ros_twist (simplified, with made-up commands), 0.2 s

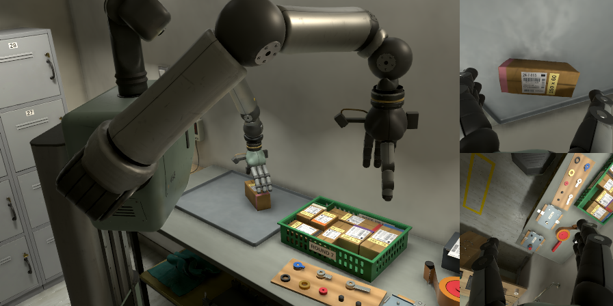R 560 -1 477, 0 0 -100, 0 100 0, 126, tips 0 -75 145, 23 74 147, 0 74 147, -23 74 147. L 192 736 94, 0 -1 -100, -46 89 -1, 126, tips 0 95 132, 23 -94 134, 0 -94 134, -23 -93 134. Base. Camera 430 -842 869, -19 91 -37, 98 18 -7

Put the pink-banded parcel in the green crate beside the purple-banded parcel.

right_twist: {linear: {x: 0.000, y: 0.000, z: 0.000}, angular: {x: 0.00, y: 0.00, z: 0.00}}
right_gripper: {position: 0.126}
right_thumb: {thumb_x: 0.000, thumb_y: 0.000, thumb_z: 0.000}
right_index: {index_x: 0.000, index_y: 0.000, index_z: 0.000}
right_middle: {middle_x: 0.000, middle_y: 0.000, middle_z: 0.000}
right_ring: {ring_x: 0.000, ring_y: 0.000, ring_z: 0.000}
left_twist: {linear: {x: -0.004, y: 0.008, z: -0.064}, angular: {x: 0.00, y: 0.01, z: 0.04}}
left_gripper: {position: 0.126}
left_thumb: {thumb_x: 0.000, thumb_y: -0.010, thumb_z: 0.005}
left_index: {index_x: 0.000, index_y: 0.010, index_z: 0.005}
left_middle: {middle_x: 0.000, middle_y: 0.010, middle_z: 0.005}
left_ring: {ring_x: 0.000, ring_y: 0.008, ring_z: 0.011}
cmd_vel: {linear: {x: 0.000, y: 0.000}, angular: {z: 0.00}}
